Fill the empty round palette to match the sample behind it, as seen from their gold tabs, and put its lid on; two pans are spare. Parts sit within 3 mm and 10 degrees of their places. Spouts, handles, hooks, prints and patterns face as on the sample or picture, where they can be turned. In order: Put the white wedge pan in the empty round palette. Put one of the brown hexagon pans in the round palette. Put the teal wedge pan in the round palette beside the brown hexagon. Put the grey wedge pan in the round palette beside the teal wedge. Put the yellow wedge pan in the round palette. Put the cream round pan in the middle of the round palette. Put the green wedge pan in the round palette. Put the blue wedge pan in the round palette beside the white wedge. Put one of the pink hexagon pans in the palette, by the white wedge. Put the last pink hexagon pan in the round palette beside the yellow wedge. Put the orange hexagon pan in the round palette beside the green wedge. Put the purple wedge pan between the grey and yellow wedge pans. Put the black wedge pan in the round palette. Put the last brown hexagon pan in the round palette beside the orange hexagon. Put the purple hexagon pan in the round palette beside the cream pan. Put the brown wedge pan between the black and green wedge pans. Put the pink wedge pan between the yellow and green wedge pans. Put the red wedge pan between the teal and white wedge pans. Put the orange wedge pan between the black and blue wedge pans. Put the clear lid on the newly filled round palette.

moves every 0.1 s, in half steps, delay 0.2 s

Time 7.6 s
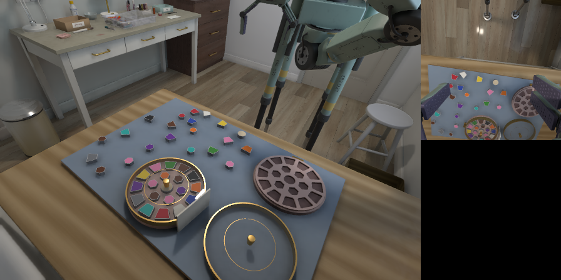C541 R541546418500600500588500453120e619522391

hold
B502498500
B507492500
B513483500
B520475500
B525470499
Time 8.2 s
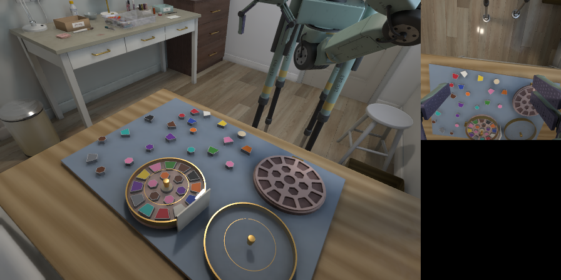C541 R538546417500600500588500453120e617522391

B528466499
B530463500
B531462500
B529464500
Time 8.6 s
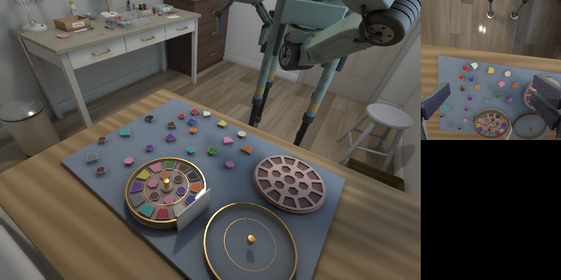C541 R521546414500600500588500453120e601522388

B527467500
B523472500
B518478499
B511486499
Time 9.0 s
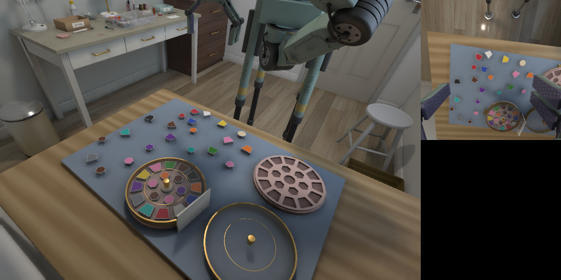C541 R501546410500600500588500453120e581522384

B505494500
hold
hold
hold
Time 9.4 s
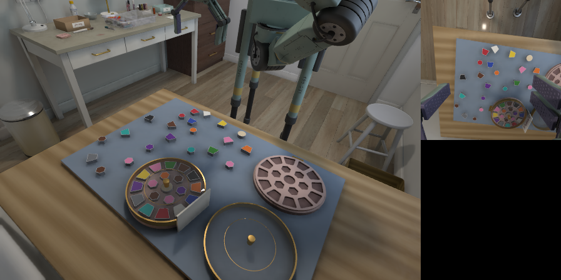C541 R494546409500600500588500453120e572522382

hold
R502516500500496500460
R503534503500492500460
R507564506500486500460
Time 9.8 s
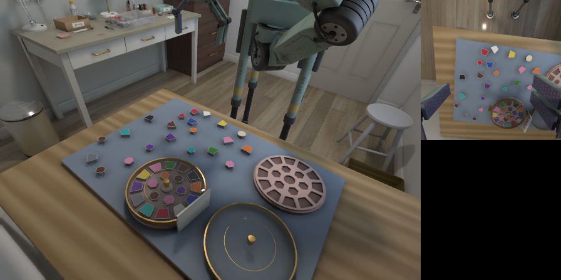C541 R494546409500600500588500453120e572522382

R511592506500480500460
R517610508500474500460e538526494
R516608510500470500460e530538486
R518612512500466500460e519554477
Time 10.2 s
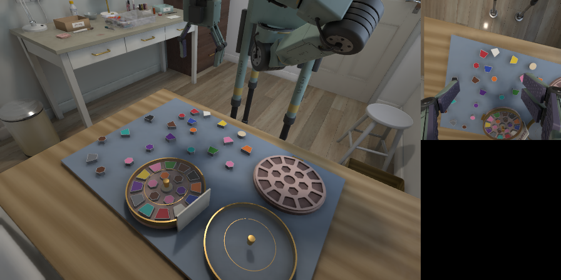C541 R496562410500600500593500464094e577526380

R518610512502464500460e520548482
R520606512500462500462e524532491
R522596513500462500500e515546485
R516574510500470500500e510546484
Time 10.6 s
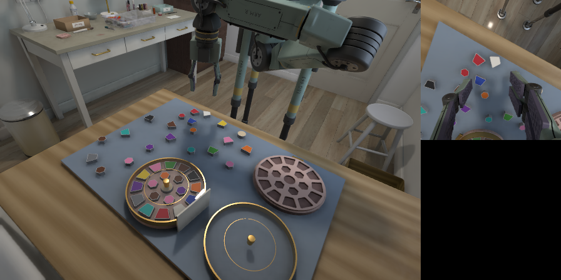C541 R500587412501600500599500490057e582535377

R509542506500482502500
R505520505500490502500
hold
hold
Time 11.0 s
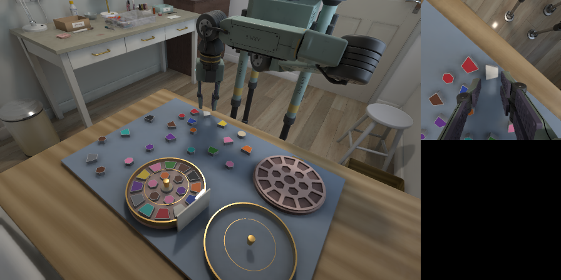C541 R503601414500600500599500510033e585543375

hold
R500516500500502498500
R502532500500504498500
R500532500
R500524500
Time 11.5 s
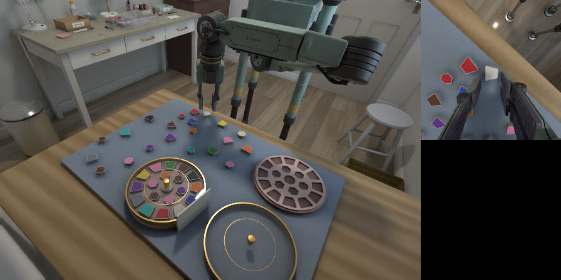C541 R503603414501600500600499509033e584544374

R500518498
R500514500
R500508500
hold
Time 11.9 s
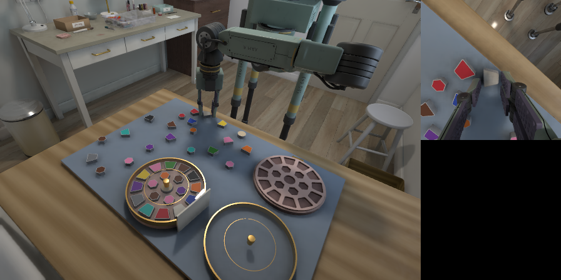C541 R503608414501600500600499508033e584546373

hold
R500500500500500500488
hold
hold
hold
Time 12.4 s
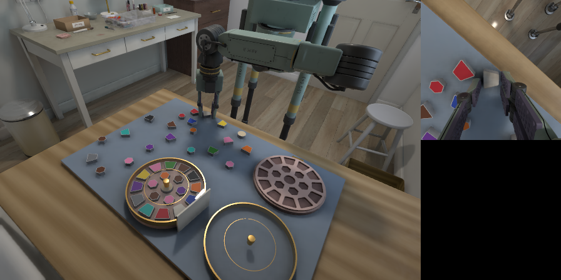C541 R503609414501600500600499508031e584546373

hold
hold
R500496500500500500494
R500482500
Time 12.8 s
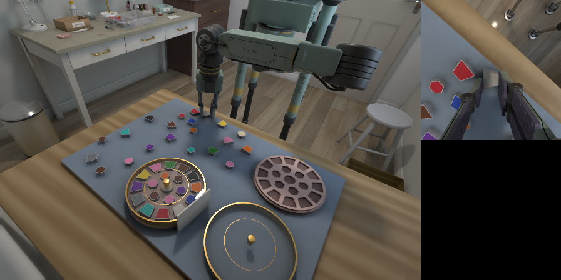C541 R503609414501600500600499508025e584546373

R502470498
R507472487500496500500
R514480470500492500500
R531486441500486500500
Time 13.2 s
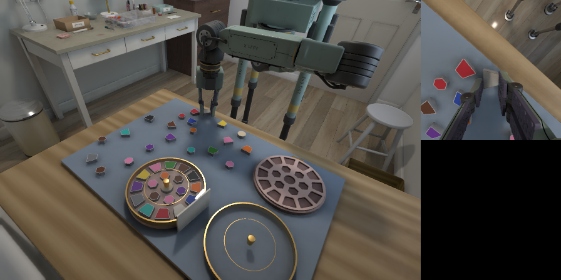C541 R504605414500600500600500509024e586544374

R545488415500482500500
R554488401500478500500
R555490395498476500500
R555492395498476500500
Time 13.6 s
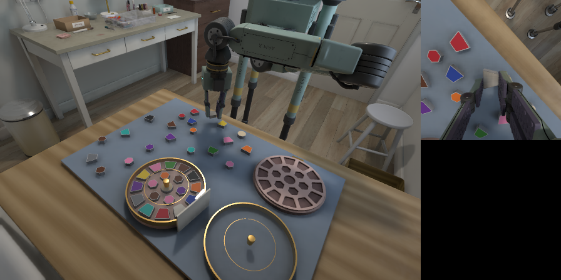C541 R511602399500600501598500520024e601548380

R557494394498476498500
R555494393498476498500
R556494391498474500500
R555496393498474500500
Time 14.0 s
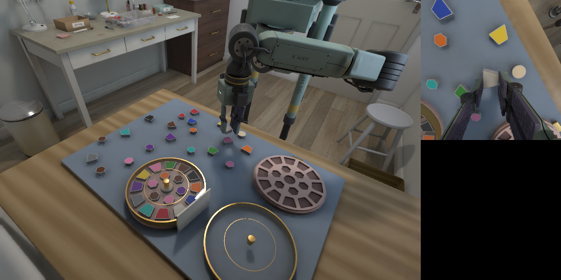C541 R523600377500600501593500537024e613552386

R555500395498476500500
R555502393498476500500
R555504395498476500500
R553506397497476497500
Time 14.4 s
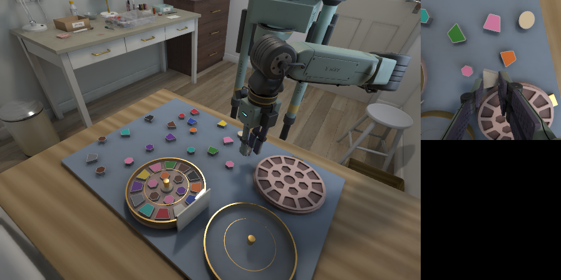C541 R534599356500600501585500552024e617553389

R549508404497478497500
R536512428498484500500
R521514458498490500500
R506510483
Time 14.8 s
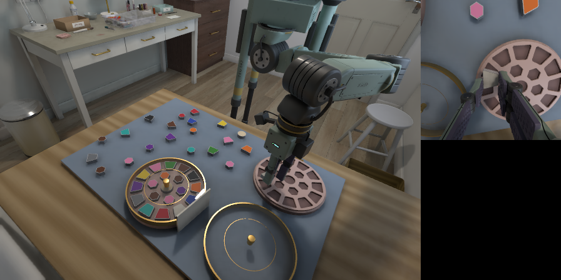C541 R545600334500600501575499566024e616555388

R501504494
hold
hold
R498508502
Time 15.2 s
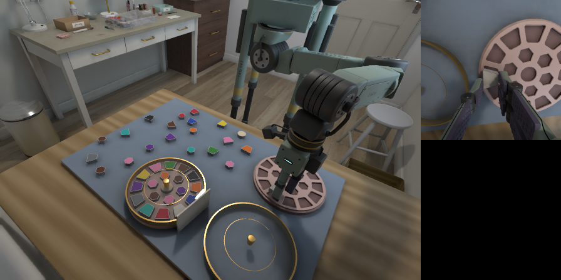C541 R548602328500600500572500570024e615556387

R498518502
R498522502
R500518500
R500510500
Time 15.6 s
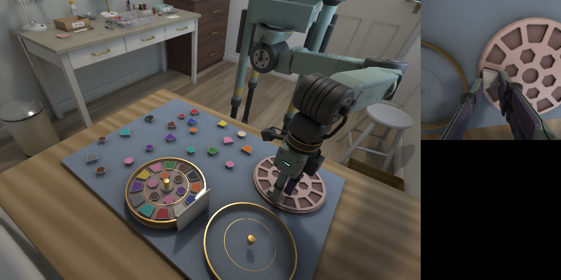C541 R548605329500600500572500570024e615556387

hold
hold
R500500500
R500500500500500500510
R500500500500500500504
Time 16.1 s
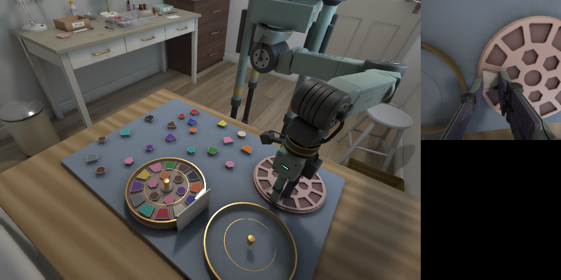C541 R548607329500600500572500570024e616558387

hold
hold
R500498500
R500486500
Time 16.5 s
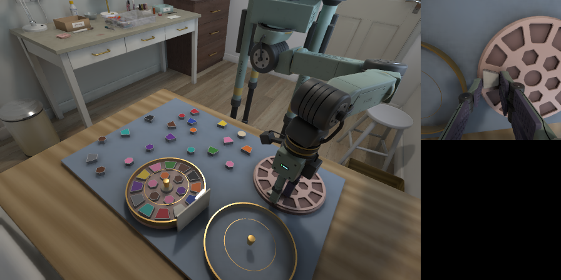C541 R548607329500600500572500570029e616558387

R498474500
R485474503500498500500
R464480505500496500500
R431474508500494500500
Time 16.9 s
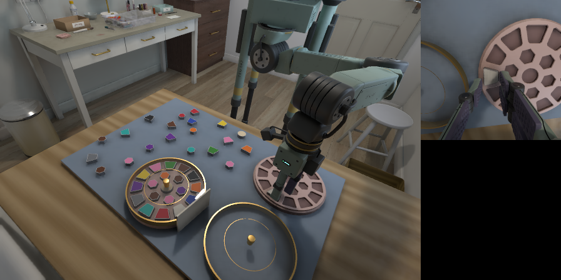C541 R547603329500600500572500570029e615556387

R403462512500492500500
R386456517500490500500
R380458515500490500500
R380470517500490500500
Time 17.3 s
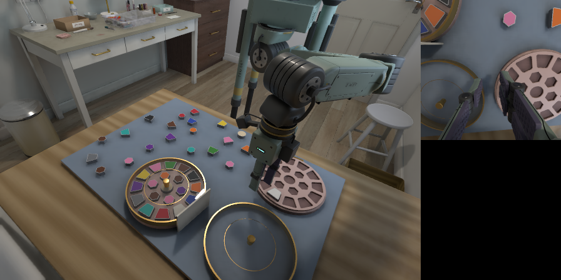C541 R531596331500600500568500573029e607552382

R376482517500490502500
R378498517500490502500
R376506517500488500500
R374514516500488500500
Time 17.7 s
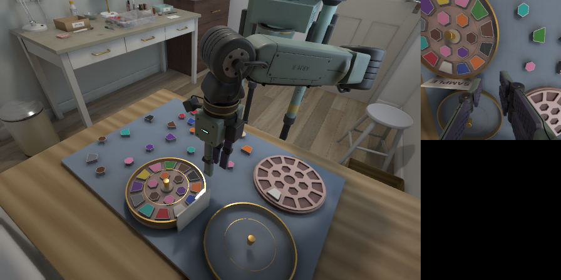C541 R504591335500600500562500578029e587546374

R374520516498490502500
R378522517498490502500
R376522517500490502500
R376524517500488502500
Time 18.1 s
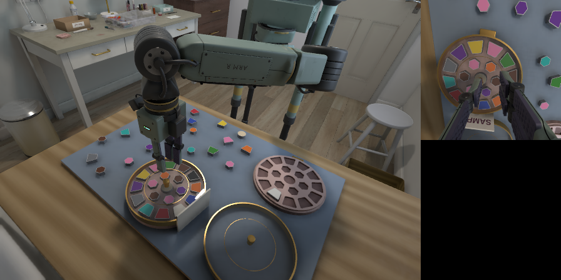C541 R473594340501600500554499584029e557547370

R378528515498488502500
R383534514498490502500
R391538514498492502500
R423530508498494502500
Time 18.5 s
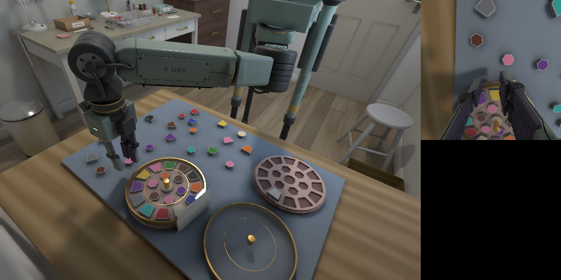C541 R450599343500600500548499588029e538549372

R454520505500496502500
R480512500
hold
hold
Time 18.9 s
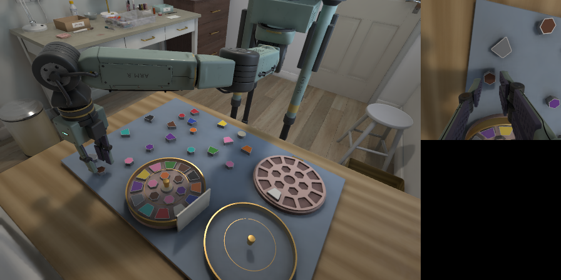C541 R435605345500600501544499590029e519554378

hold
R500500500
hold
R500508500500498500500
R500518500500496500500
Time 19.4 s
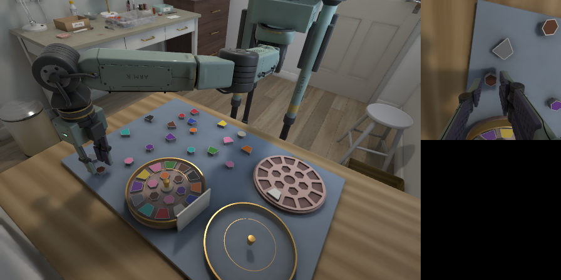C541 R435605345500600500544500590029e518554378

R500522500
R500518500
hold
hold
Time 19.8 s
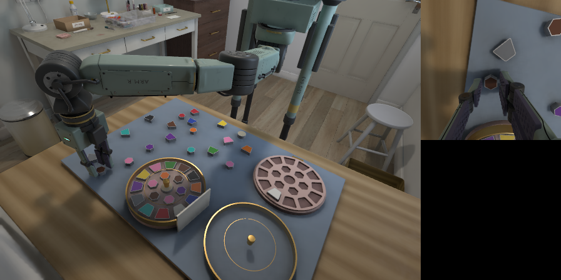C541 R434609345500600500542500591029e519555377

R500500500
hold
R500500500500498500488
hold
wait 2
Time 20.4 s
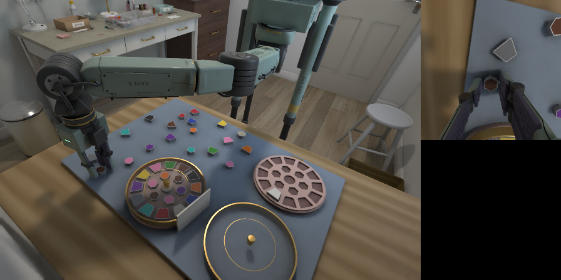C541 R434609345500600500542500591025e519556377

hold
R500500500500500500493
R500498500500500500504
R500484500
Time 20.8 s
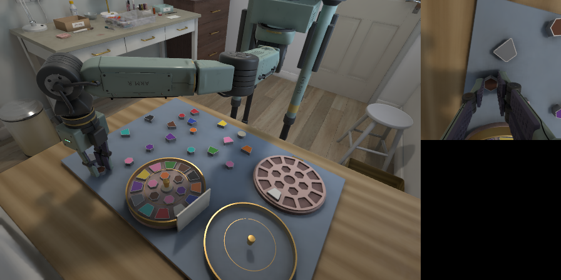C541 R434609345500600500542500591021e519556377

R502468498
R514466501500504500500
R533474501500506498500
R567466500500510500500
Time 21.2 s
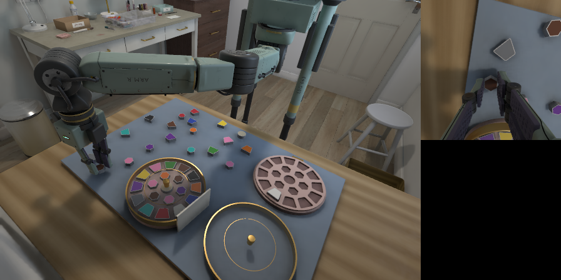C541 R435605345500600500542500591021e520553377

R596458502500514500500
R618462505502518500500
R624474504502520498500
R630480503502520498500
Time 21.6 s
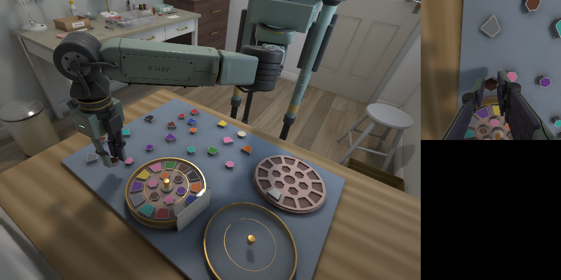C541 R448598345500600499548501588021e534549373

R628484505502520498500
R632494504502520498500
R628504505502520498500
R630510503502520498500
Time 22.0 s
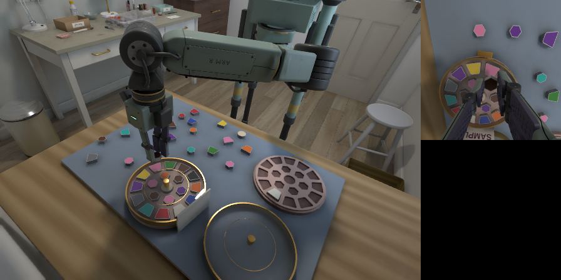C541 R479593346499600499562501578021e569546370

R630512503500520498500
R630512503500520498500
R632514504502520498500
R630514503502520498500
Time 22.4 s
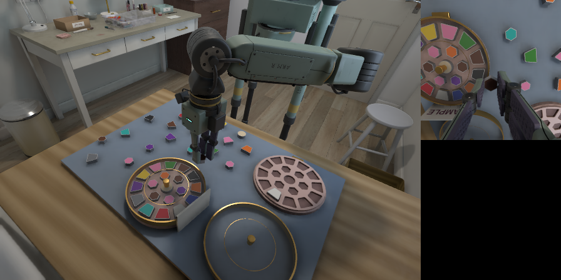C541 R507595346499600499573501568021e595549377

R628516505502520498500
R624518504500520498500e590504568
R616518502500518498500e581494572
R585516502500514500500e556500555
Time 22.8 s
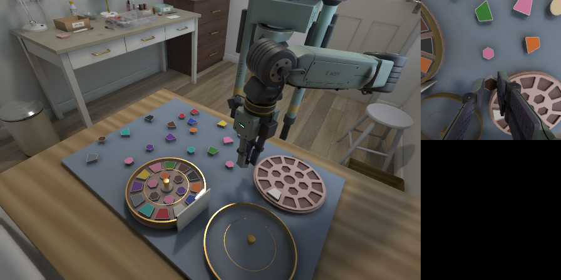C541 R531598347500600500582501558021e612553385

R551516501502508500500
R522510501
R506504499500500498500
hold
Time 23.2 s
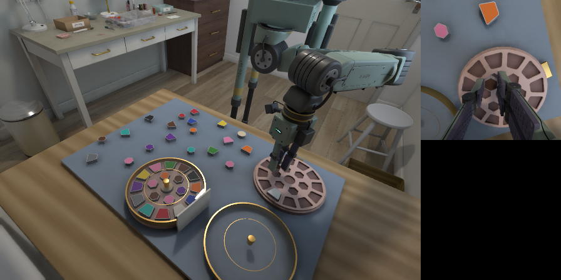C541 R551602347499600500587500549021e626553398

hold
R500510500
R500518500
R500522500
